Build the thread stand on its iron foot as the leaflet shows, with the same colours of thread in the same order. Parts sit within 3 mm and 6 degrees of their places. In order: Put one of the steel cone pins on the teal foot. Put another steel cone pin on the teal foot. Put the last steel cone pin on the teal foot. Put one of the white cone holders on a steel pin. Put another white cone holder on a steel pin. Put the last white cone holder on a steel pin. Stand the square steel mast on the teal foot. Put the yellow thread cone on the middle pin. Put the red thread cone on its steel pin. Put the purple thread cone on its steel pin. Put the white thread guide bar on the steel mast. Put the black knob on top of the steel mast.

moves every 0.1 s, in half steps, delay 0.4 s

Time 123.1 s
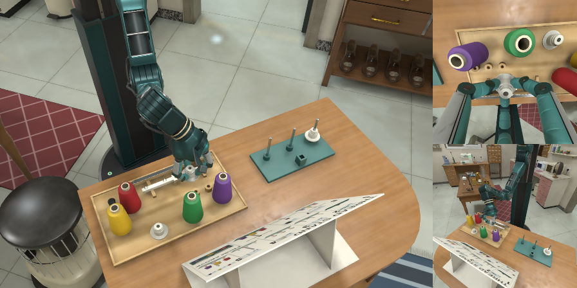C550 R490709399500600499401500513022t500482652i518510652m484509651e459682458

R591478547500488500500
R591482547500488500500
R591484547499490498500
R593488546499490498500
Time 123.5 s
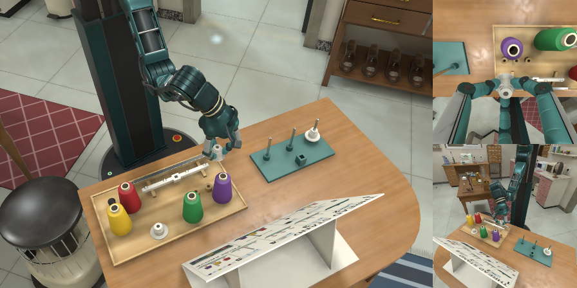C550 R510700411500600500400500505022t500482652i518510652m484509651e469680460

R594492546500488500500
R594496546502490499500
R594502544501490497500
R590508541499492498500
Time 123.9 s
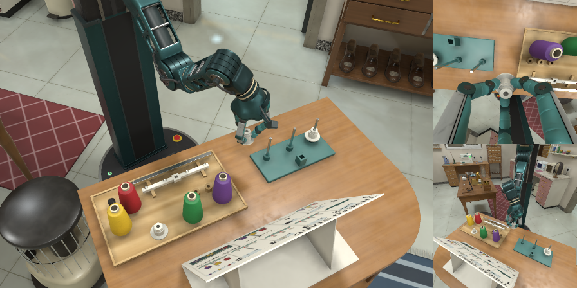C550 R530696422499600499400499496022t500482652i518510652m484509651e480677463

R578518533499494498500
R563524526499494498500
R539530516
R518530508
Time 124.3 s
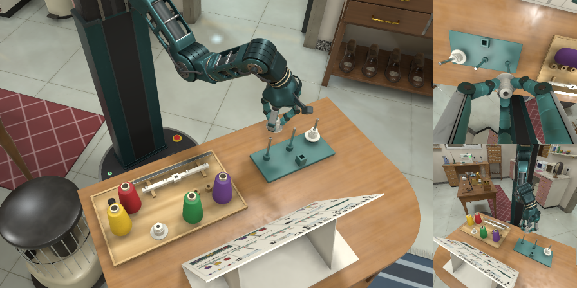C550 R551695432499600500401499488022t500482652i518510652m484509651e492671467

R505518502
Rm518491491
hold
Rm518491491
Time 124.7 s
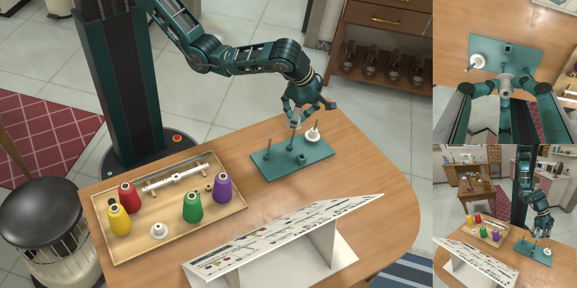C550 R565700438499600500401499484022t500482652i518510652m484509651e499668471

R500502500m518491491
R500508500497500499500m518491491
R498512501m518491491
R498516501497500499500m518491490
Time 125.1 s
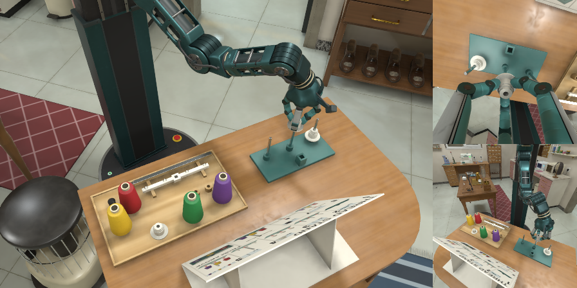C550 R566702438500600500401500484022t500482652i518510652m484510651e499668471

R500518500m518491490
R500512500m518491490
Rm518491490
Rm518491490
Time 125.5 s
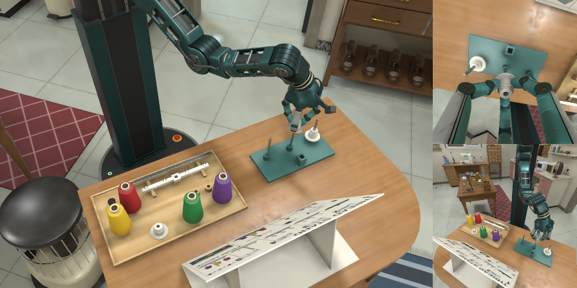C550 R566704438501600499401500484022t500482652i518510652m484510652e498670472

Ri480488489m518491490
R500502500m518492490
R500514500m518492490
R500530500i481488489m518492490
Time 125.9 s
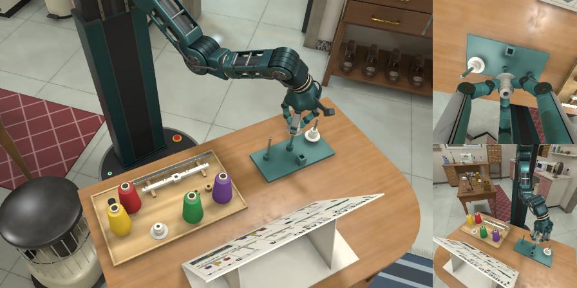C550 R566706438501600498401500484022t500482652i518510652m484509652e497671473

R500542500m518492490
R500550500m518492490
R498554501m518492490
R498552501m518492490
R500540500m518492490
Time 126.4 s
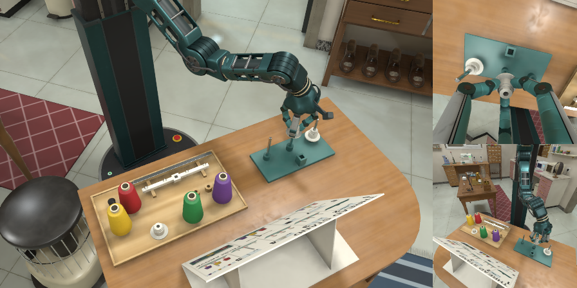C550 R566711438501600498401500484021t500482652i518510652m484509651e497672473

R500528500t500511495i485491492m514494493
R500518500t500504499i495497498m505498498
R500510500t500499500i501500500m499500500
Rt500499500
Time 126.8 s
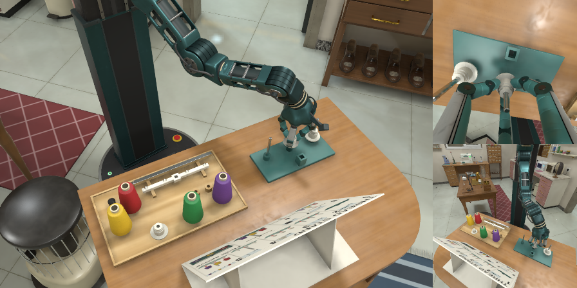C550 R566721438501600498401500484021t500482652i518510652m484509651e495674474

R500502500t500498500i501501500m499501500
Rt500498500i502501500m498501500
Rt500493500i505503500m495503500
Rt500492500i507504500m492504500
